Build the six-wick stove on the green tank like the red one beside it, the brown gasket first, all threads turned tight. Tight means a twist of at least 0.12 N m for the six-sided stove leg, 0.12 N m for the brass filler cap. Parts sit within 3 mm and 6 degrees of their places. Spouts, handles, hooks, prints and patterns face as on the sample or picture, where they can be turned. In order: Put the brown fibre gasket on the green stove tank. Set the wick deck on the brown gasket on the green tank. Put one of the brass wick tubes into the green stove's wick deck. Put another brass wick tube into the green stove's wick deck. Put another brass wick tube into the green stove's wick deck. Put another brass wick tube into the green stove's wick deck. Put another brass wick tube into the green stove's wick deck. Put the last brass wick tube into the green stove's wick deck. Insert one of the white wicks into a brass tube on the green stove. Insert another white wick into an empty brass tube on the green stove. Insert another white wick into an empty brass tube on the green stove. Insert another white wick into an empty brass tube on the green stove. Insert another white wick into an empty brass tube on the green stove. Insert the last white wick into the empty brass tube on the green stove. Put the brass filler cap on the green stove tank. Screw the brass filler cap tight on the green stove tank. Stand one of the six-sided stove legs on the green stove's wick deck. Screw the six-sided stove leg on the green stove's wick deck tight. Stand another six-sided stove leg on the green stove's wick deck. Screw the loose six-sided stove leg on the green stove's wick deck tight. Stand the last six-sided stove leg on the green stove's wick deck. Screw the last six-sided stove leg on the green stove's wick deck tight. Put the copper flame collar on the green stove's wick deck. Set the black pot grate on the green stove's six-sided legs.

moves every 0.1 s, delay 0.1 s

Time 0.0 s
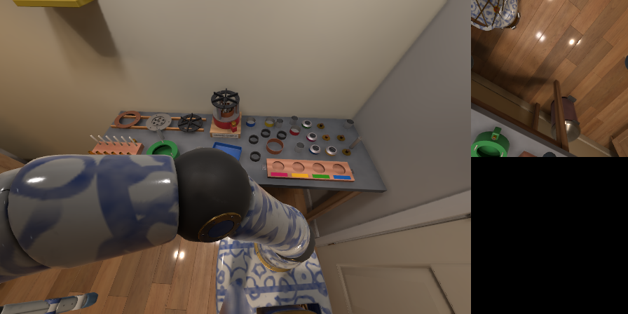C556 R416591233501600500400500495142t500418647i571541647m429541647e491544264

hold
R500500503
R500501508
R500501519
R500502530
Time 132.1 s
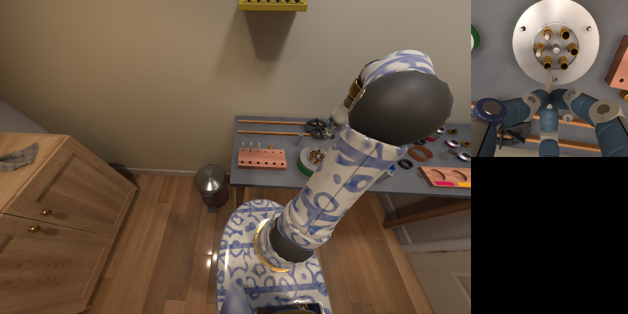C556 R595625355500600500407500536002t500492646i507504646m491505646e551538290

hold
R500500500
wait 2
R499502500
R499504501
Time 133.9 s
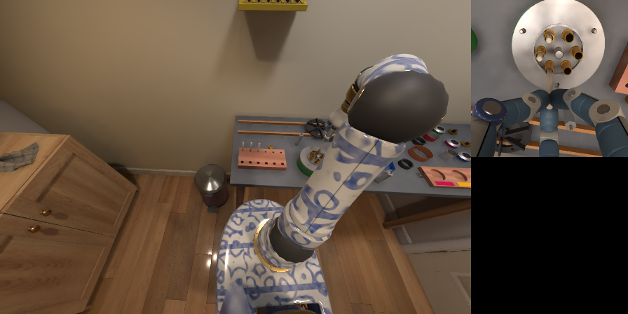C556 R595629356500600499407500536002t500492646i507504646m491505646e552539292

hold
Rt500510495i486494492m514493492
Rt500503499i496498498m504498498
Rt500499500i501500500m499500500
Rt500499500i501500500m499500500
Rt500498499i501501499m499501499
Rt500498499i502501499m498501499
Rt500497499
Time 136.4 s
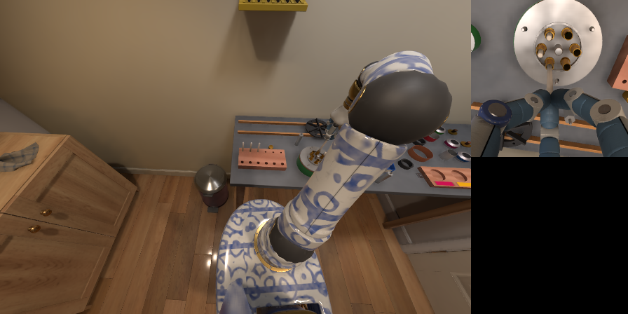C556 R595625356500600500407500536000t500493648i508505647m493504648e552538291

R500502500t500506497i494496497m507496496
R500505500i495497497
R500507500t500506497i495497497
R500508500t500508496i492495495m509494494
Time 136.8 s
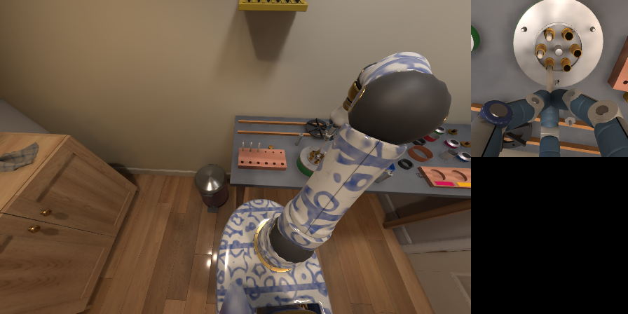C556 R595627356500600500407500536000t500494647i506504647m495504647e552539291

R500511500
R501514500m508494495
R501516500500500501500
R500516500
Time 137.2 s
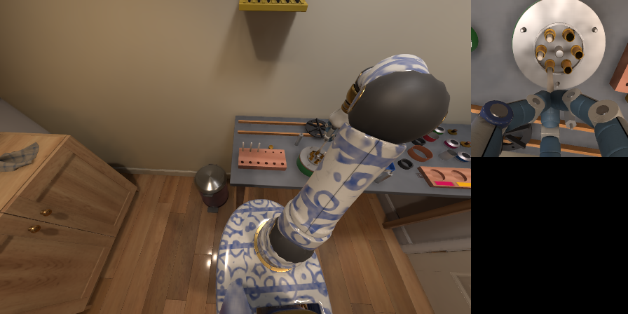C556 R596629356500600500407500536000t500495647i506504646m495504647e552539292

R500515501
R500515501
R500515500
R500516500
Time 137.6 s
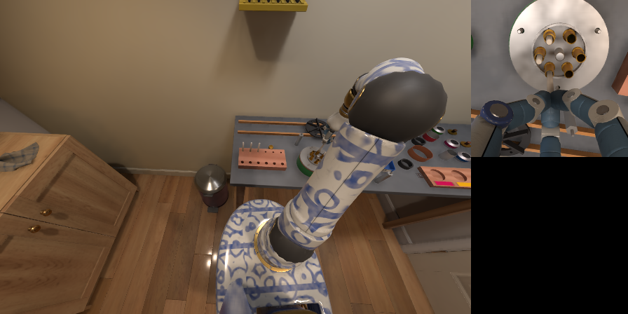C556 R595633356500600500407499536000t500495647i506504646m495504647e553539293

R500516500
R500515500
R500515500
R500515500
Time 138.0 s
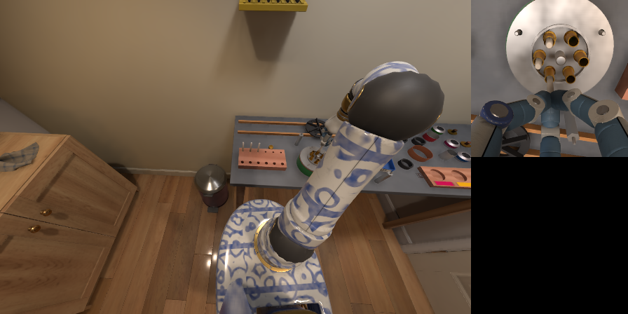C556 R596637356500600500407499536000t500495647i506504646m495504647e554540294

R500516500
R500516500m507493496
R500515500
R500513500
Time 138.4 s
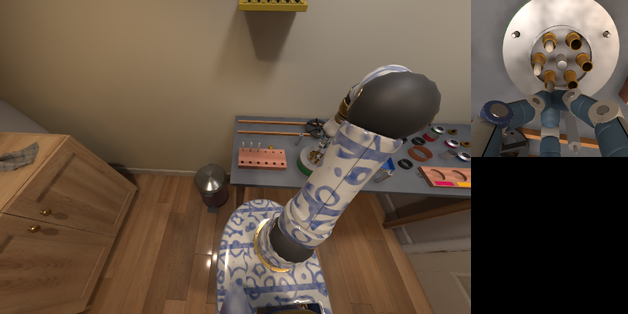C556 R595641356500600500407499536000t500495647i506504646m495504647e555541295

R500512500
R500512500
R500511500
R500511500
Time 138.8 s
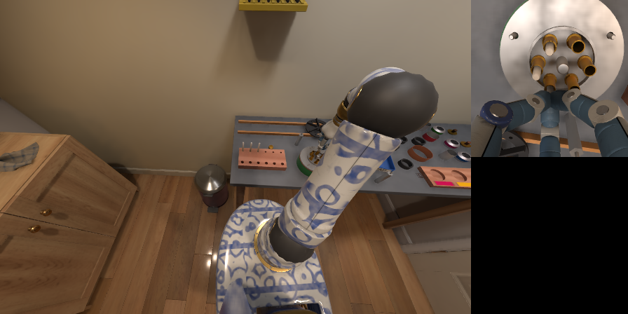C556 R596644356500600501407499536000t500495647i506504646m495503647e555541296

R500510500
Rm508494495
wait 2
R500506500
R499502500t500505498i495496498m506496497
R500501500t500502499i498499499m502498499
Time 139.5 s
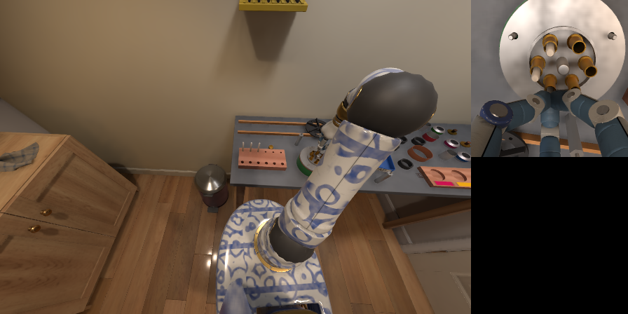C556 R596644356500600501407499536000t500495647i506504646m495504647e556542297

R500500500t500499500i500501500m500500499
R500498500i501501500m499501500
R499496500t500497500i502501500m498501500
R496490500t500493500i506503500m495503500
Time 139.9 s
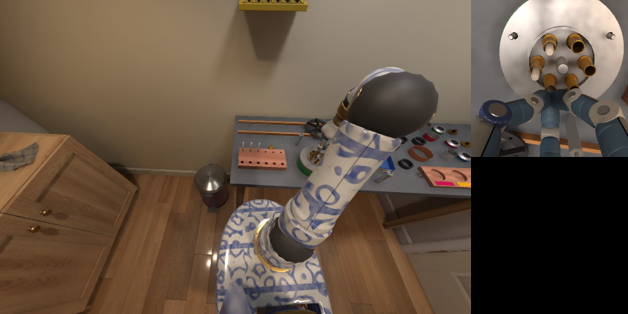C556 R595643356499600500407499536000t500493647i507505647m494504647e555541296

R490486501t500498499i502500499m499500499
R477486503500499500500t500494499i506503500m495502499
R464489504500498500500t500494500i505503501m494503500
R452493506500498500500t500494500i504502500
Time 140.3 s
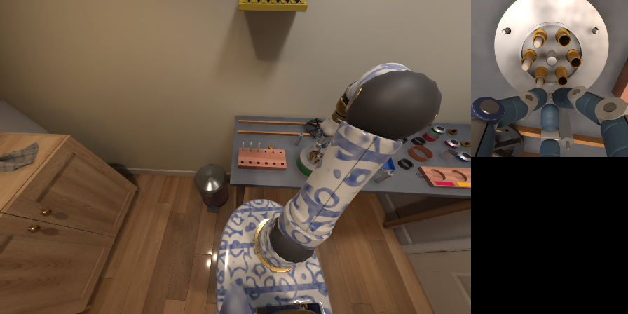C556 R590639356499600500407499536007t500489647i511506646m491506646e552540294

R444495507500498500500i502501500
R440497507500497500500
R439499507500497501500
R439499507500497501500
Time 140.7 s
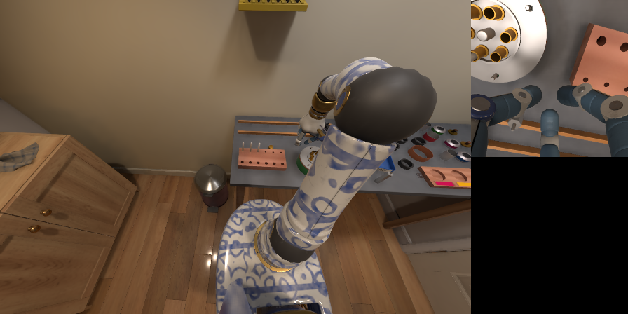C556 R568636359500600501405500532018t500483647i514509646m485509647e544537289

R440499507
R442500507500498501500
R446502507500497501500
R454506506
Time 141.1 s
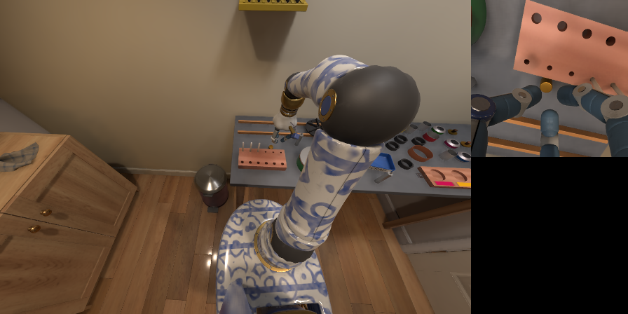C556 R543636362500600500404500529018t500483647i514509646m485509647e538536289

R465509504500498501500
R479509502
R490508501
R497505501500500500500
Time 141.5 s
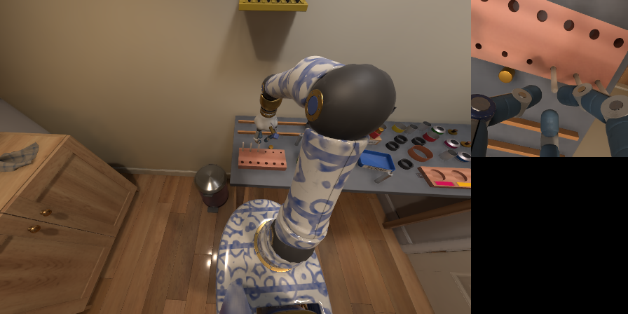C556 R527639363500600500403500526018t500483647i514509646m485509647e535537292

hold
hold
hold
hold
R500503499
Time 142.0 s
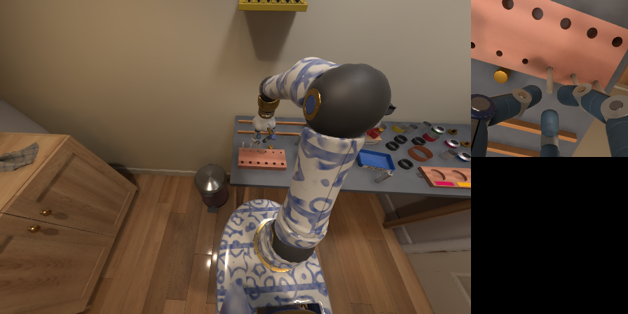C556 R527640364500600500403500526018t500483647i514509646m485509647e535537293

R500506499
R500510499
R500513500
R500511500
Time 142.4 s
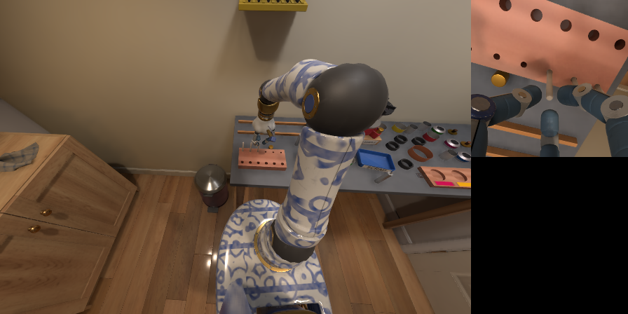C556 R527643363500600500403500526018t500483647i514509646m485509647e535538294

R500508500
hold
hold
hold
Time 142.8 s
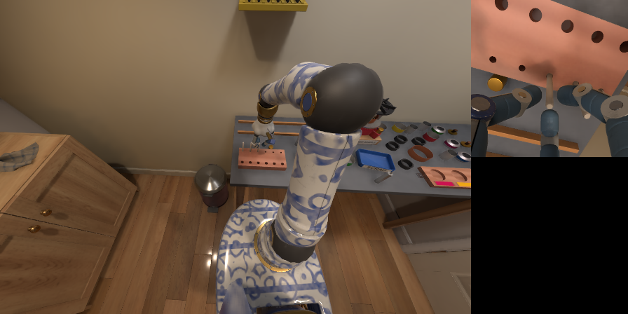C556 R527646363500600500403500526018t500483647i514509646m485509647e535538295

Rt500505500i496497500m505497500
hold
Rt500505500
Rt500505500i496497500m505497500
Rt500505500i496498500m505497500
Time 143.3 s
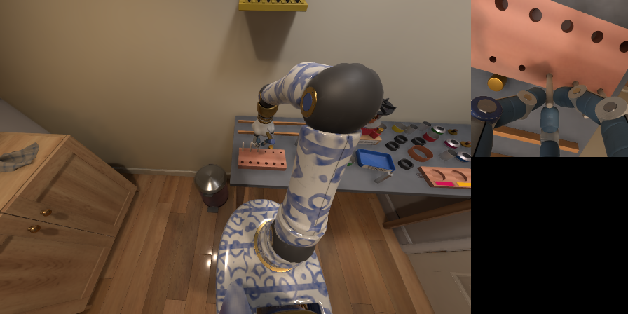C556 R527646363500600500403500526008t500488647i511506647m490506647e535538295

Rt500505500i496498500m505497500
Rt500503498i496498497m505497497
Rt500508495i489493493m512493492
Rt500513491i482490487m518489486
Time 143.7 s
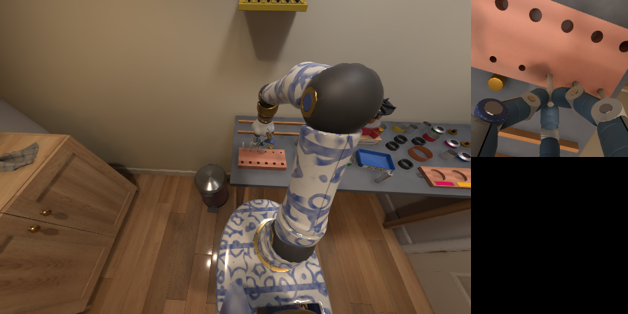C556 R527646364500600500403500526004t500490647i510505647m492505648e535538295

Rt500515491i481490487m519489486
Rt500514492
Rm517490488
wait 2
R500495500
R500489500
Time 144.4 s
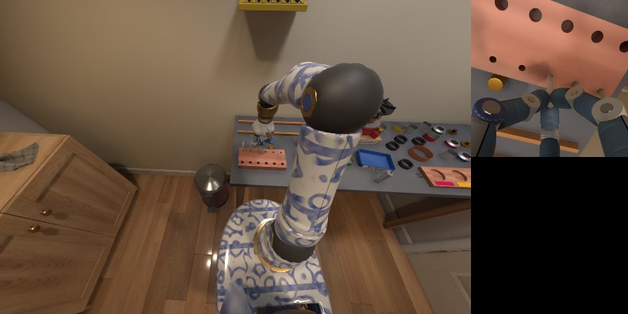C556 R527646363500600500403500526002t500491646i509504646m493504646e535538295

R501481499
R503477499
R511476496500501500500
R522479493
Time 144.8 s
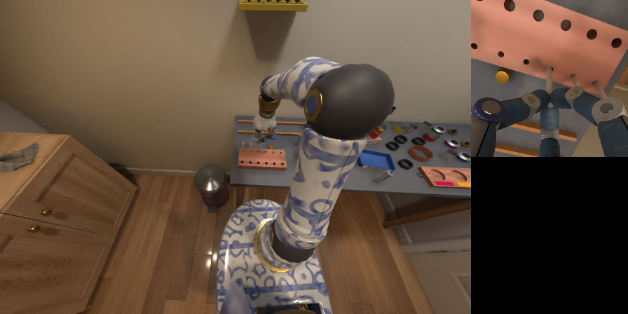C556 R527638363500600500404500526002t500491646i509504646m493504646e535537292

R537481488499502500500
R548483484499503500500
R556485482500504500500
R560487481500504499500
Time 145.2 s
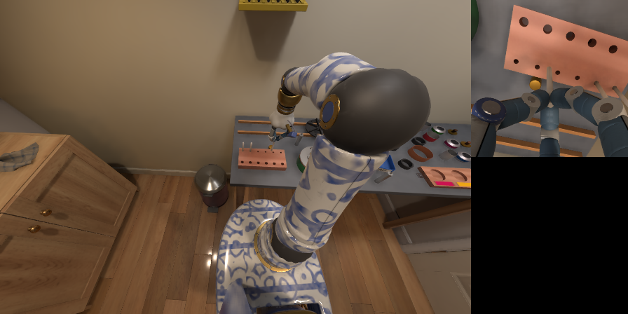C556 R544630358499600500405499530002t500491646i509504646m493504646e537534284

R561487480500503499500
R560488480499503499500
R559489481499504499500
R556491482500504499500
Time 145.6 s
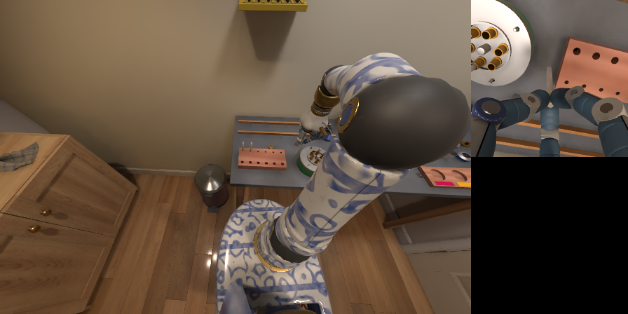C556 R570625350500600500406500535002t500491646i509504646m493504646e541533279

R548496484500503500500
R538500487
R525505493499501499500
R512507497
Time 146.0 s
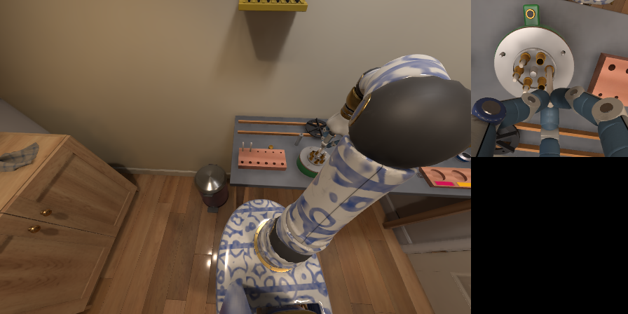C556 R588624343499600500407499538002t500491646i509504646m493504646e545534279

R504505499500501499500
hold
R500500500
hold
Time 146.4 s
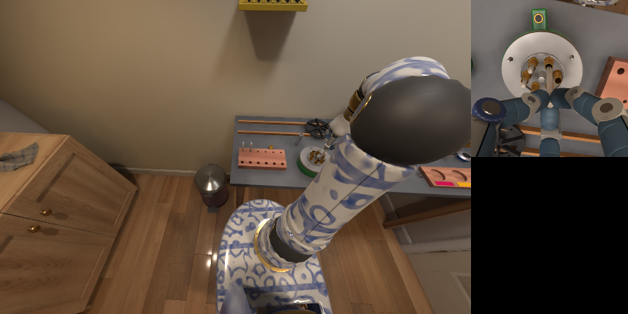C556 R590626343500600500408500539002t500491646i509504646m493504646e546534280

hold
R501502500499500501500
R502503501
R502505501
R500505500
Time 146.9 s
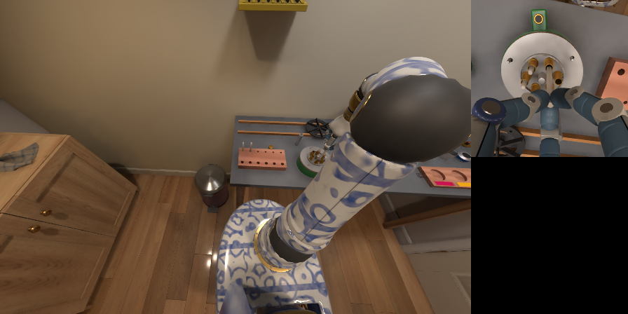C556 R591626343499600499408499539002t500491646i509504646m493504646e546535281

R500506500
R500506500
R500507500
R500508500
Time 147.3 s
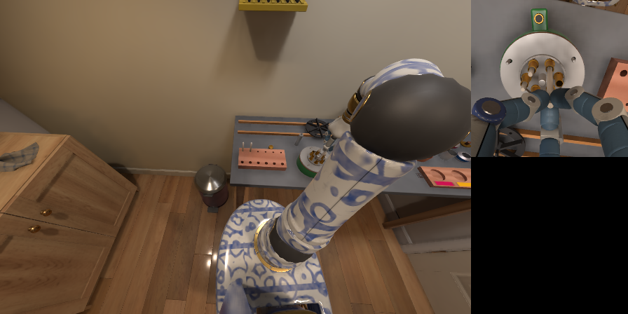C556 R591628343499600499408500539002t500491646i509504646m493504646e547535282

R500509500
R500498500
hold
hold
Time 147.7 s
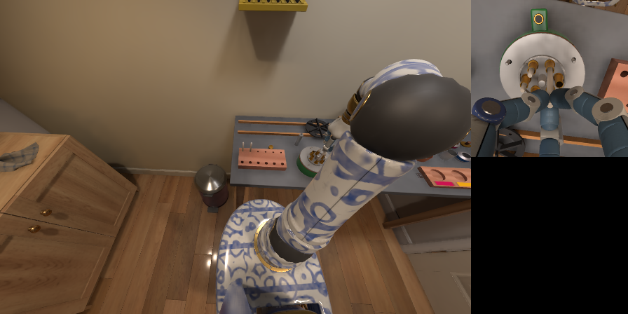C556 R591628343499600499408500539002t500491646i509504646m493504646e547535282

hold
R500500500
hold
Rt500507497i491495495m509495495
Rt500499500i499500500m501500500
Ri501500500m499500500
Rt500499500i501501500m499501500
Rt500499499i501501499m498501499
Rt500498499i502501499
